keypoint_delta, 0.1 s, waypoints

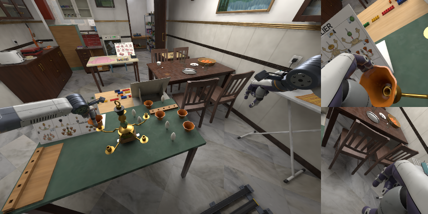R 417 299 406, 2 100 9, 17 -9 98, 26, tips 15 18 124, 15 76 125, 7 43 74, -10 40 66, -21 39 59. L -411 498 467, 4 100 -5, 53 -6 -85, 73, tips 14 -3 124, 24 -93 125, 6 -90 125, -10 -43 56, -22 -42 51. Base. Head 0 40. Camera 1478, 0 64 77, 100 0 0

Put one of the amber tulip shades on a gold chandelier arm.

R500500501499501495500501504t500500500i500501500m500500500r500500500l499500500 L500506500492500512508499487t501485500i498511501m500503500r500500500l500500500 B500500500
